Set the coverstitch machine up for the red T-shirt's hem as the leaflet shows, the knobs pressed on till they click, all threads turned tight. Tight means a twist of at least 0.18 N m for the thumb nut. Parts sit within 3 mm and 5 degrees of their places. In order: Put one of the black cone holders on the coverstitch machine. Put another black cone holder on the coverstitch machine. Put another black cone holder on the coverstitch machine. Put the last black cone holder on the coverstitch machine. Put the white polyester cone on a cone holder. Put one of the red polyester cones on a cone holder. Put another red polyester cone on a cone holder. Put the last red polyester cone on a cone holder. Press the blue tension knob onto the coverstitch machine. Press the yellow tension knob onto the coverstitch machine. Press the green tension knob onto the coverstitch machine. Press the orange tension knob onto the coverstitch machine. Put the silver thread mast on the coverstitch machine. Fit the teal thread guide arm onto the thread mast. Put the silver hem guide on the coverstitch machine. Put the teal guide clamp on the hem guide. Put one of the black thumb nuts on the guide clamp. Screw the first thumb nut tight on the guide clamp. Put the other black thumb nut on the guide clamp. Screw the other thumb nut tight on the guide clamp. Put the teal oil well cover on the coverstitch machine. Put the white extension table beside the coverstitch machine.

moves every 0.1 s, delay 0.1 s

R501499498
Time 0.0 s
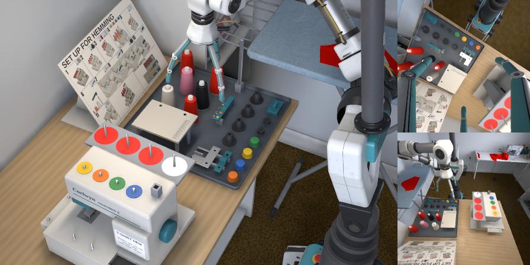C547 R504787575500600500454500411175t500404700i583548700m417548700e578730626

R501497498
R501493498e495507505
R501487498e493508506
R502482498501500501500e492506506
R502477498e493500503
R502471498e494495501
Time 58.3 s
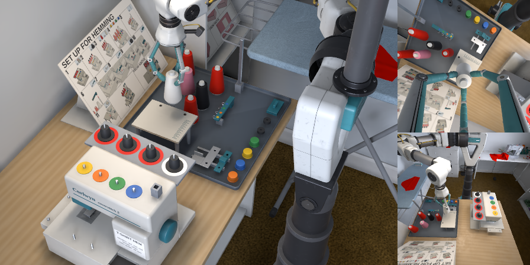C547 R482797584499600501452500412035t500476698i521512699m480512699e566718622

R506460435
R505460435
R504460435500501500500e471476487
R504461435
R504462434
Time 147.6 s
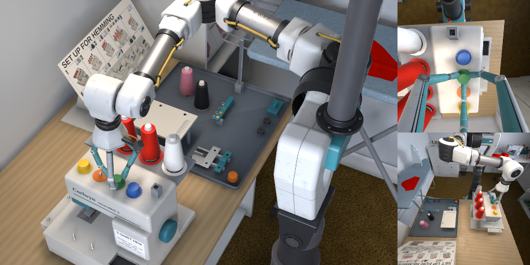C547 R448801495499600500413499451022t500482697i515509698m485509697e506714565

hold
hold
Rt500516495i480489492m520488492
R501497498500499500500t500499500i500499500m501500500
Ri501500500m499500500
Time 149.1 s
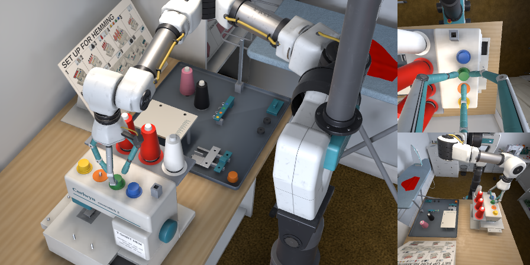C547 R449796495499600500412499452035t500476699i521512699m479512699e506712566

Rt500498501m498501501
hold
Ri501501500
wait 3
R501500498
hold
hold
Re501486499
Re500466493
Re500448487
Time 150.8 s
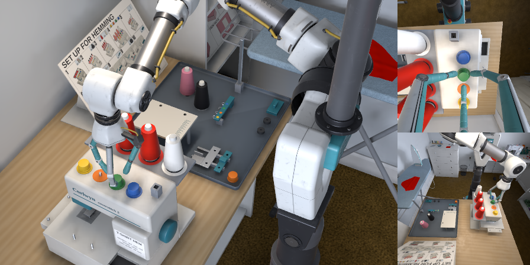C547 R449796495499600500413499452037t500475699i522513699m478513699e506684555

Re502449455
Re503453452
Re503458449
Re503466451
Re502478465
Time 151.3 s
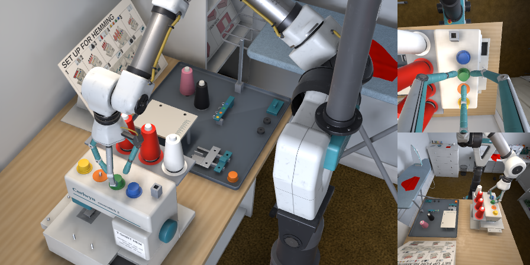C547 R449796494499600500413499451037t500475699i522513699m478513699e507665536

hold
hold
hold
hold
hold
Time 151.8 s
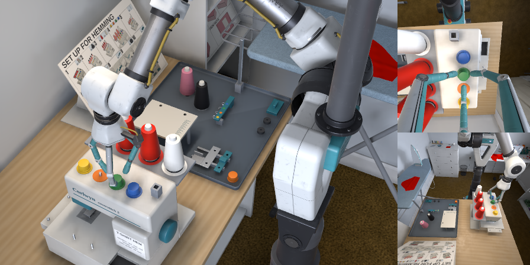C547 R449796495499600500413499452037t500475699i522513699m478513699e508662531

hold
Re498509513
Re497518528
Re496529542
Re496537547
Re497542547
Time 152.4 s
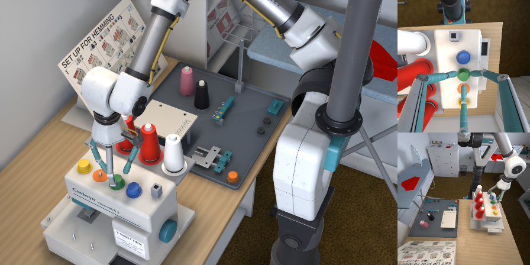C547 R449796494499600500413499451037t500475699i522513699m478513699e507668541

Re498544544
hold
Re499521518
hold
hold
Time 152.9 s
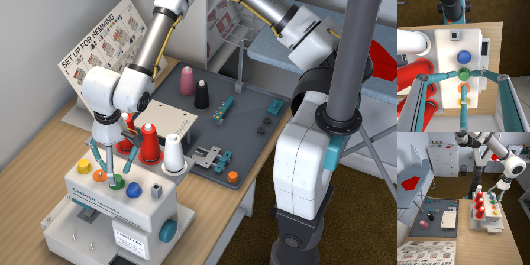C547 R449796495499600500413499452037t500475699i522513699m478513699e506680552

hold
hold
R502491504
R504481511t500498500i501501500m499501500
R507467523500499500500
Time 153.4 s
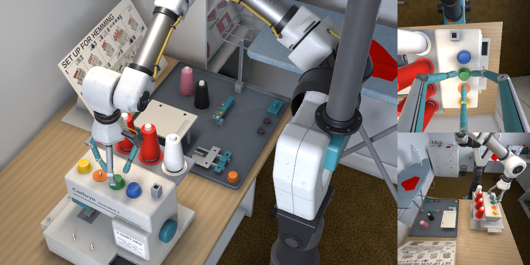C547 R449794496499600500413499451038t500475699i522513699m478513699e508679553

R511457534500498500500t500499500e532482527
R514451544500497500500e540480532
R518452550500496499500e545482534
R519457555500496499500e547488537
R521466559500495499500e548495537
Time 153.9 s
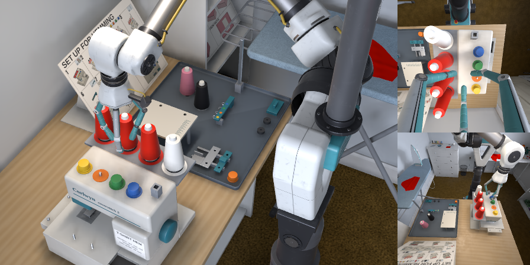C547 R454777513499600499414499448040t500473699i523514699m477513699e523672566

R523483562501495499500e546503538
R525502562501495499500e542512537
R525523557501496500500e536520535
R525539551501495500500e530526532
R525551542501495500500e525529529
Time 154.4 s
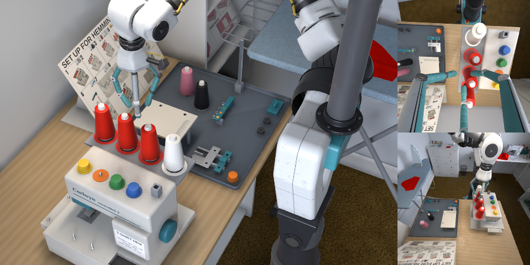C547 R465780539499600499419499442040t500473699i523514699m477513699e540676580

R526557534501495500500e521539529
R528561528501495499500e521547530
R530563523500495500500e523555530
R533564519500495500500e527558529
R536563515500495500500e531562527
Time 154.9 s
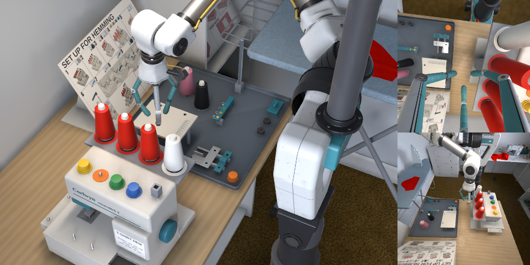C547 R475802550500600499422500437040t500473699i523514699m477513699e548694592

R540561511501495500500e532558522
R543559509501495500500e537557519
R547557505501495500500e540550516
R550554503500496500500
R553552500500496500500e547545509
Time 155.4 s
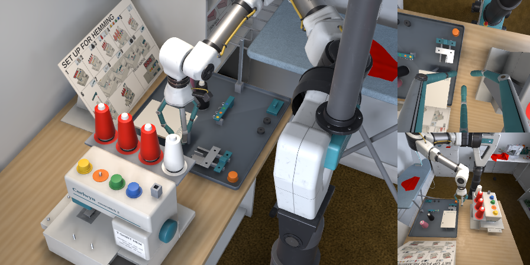C547 R492826554500600500427500432040t500473699i523514699m477513699e562715599

R555550498500496500500e550546506
R557548496500496500500e552544503
R558545495500496500500e553540499
R558543493500496500500e549531497
R555540493e546524496
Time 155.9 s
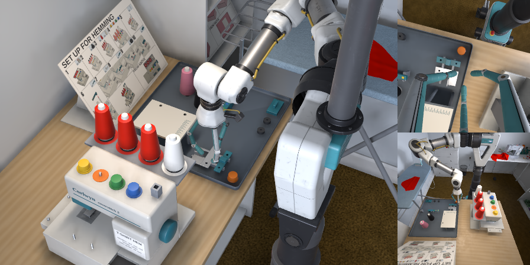C547 R514846553501600499431500428040t500473699i523514699m477513699e581732600

R545534493501498500500e537519496
R533527494e526515496
R518517496
hold
hold
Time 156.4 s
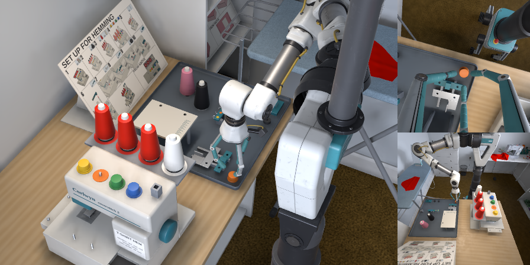C547 R527857551501600500432501427040t500473699i523514699m477513699e589738598

hold
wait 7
R500508498500500501500
R500517498t500503500i499499500m502498500
R501524498t500505500i497498500m504497500
R501524498500499501500t500505500
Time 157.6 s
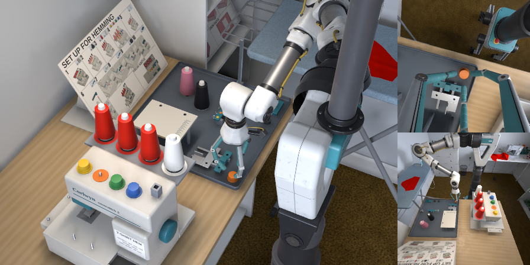C547 R527860551500600500432500427037t500475699i522513699m478512699e588740598

R501517498t500505500i497498500m504498500
R500509498t500505500i497498500m504498500
R500503499500500500500t500505500i497498500m504498500
Rt500501500i499500500m501499500
Rt500505498i494497498m506496498
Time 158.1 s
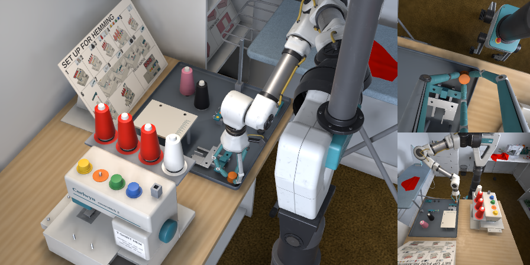C547 R527865551500600500433500426027t500482700i519511699m483510700e587743598

Rt500509497i489493497m512493496
Rt500511497i487492496m514492495
Rt500510497
R500495499i487494496m513492495
R499487500
R492476504
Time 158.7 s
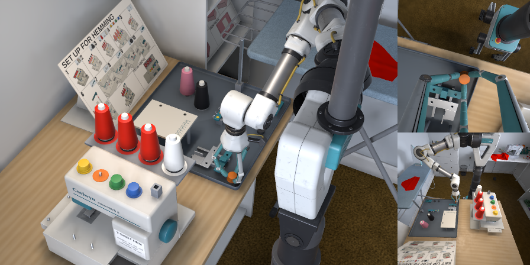C547 R527865551500600500433500426024t500483699i517510699m484510699e587742598

R480467512
R468460518500499500500
R458456524500498500500
R453453526e485476505
R452450526500498500500
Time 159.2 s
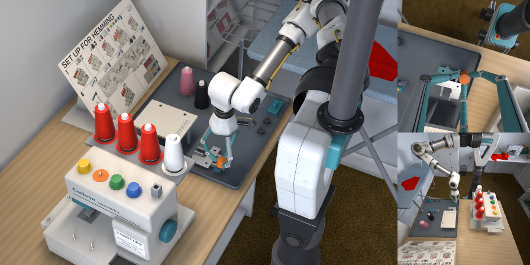C547 R515850559499600500434499425024t500483699i517510699m484510699e585735599

R451448525500498500500
R452447524500498500500
R453445521500497500500
R455443518
R456440514501497500500e476477500
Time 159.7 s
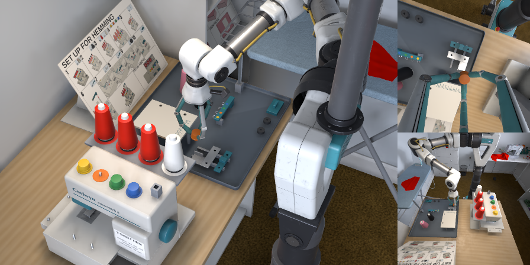C547 R496829569499600499436499423024t500483699i517510699m484510699e577726600

R458438510e474475499
R459437504501497500500
R461436498
R462436490500497500500
R462437482500497500500e467474493
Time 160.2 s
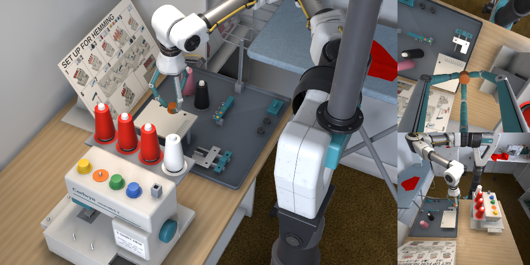C547 R478802570499600500439499421024t500483699i517510699m484510699e565717599

R463440473e462473490
R463444465500497500500e461472488
R463449459
R464453453500497500500
R464458448500497500500
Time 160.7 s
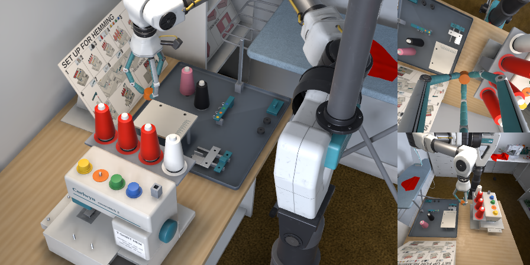C547 R464783558499600500442499419024t500483699i517510699m484510699e548706594

R464462445500497500500
R464468442500497500500e452481472
R464472439e451481468
R464477437500498500500e451484465
R464483436500498501500e452489463
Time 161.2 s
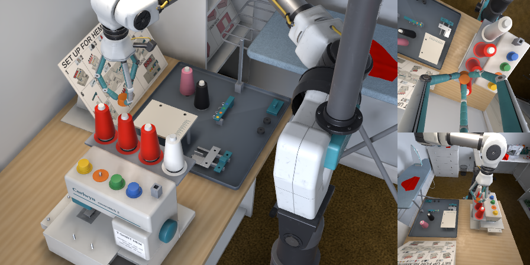C547 R448770533500600500445500417024t500483699i517510699m484510699e528698582

R464491435500497501500e452494460
R464500435e453500458
R466513437e456505458
R469528442499498500500t500509497i487494496m513491495
R475542452499498501500
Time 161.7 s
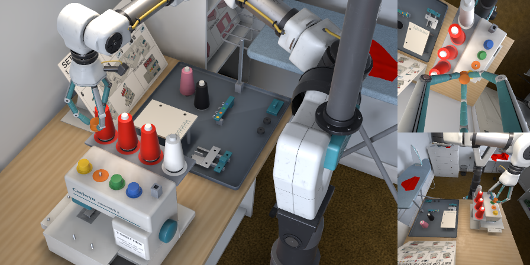C547 R434772511500600500447500415024t500483699i517510699m484509699e509697565

R482554464
R489554477500498501500
R495548488e489526492
R499533494e494517496
R501519497
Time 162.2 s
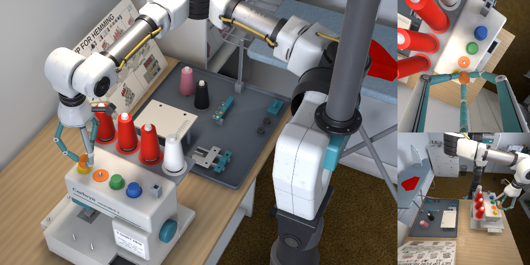C547 R429791501500600500449499414024t500483699i517511699m483509699e501708559

hold
hold
hold
hold
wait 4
R508501498
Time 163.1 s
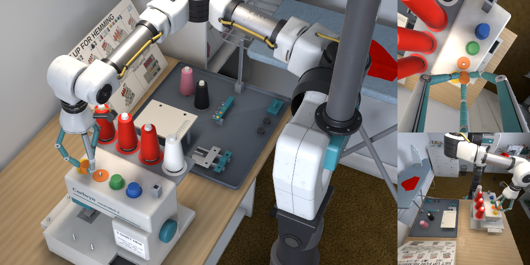C547 R429794501499600499449499414024t500483699i517511699m483509699e501709559

R516503499
R522505499500500499500t500508498i488493496m514492495
R523505500
R517505499
R510505499
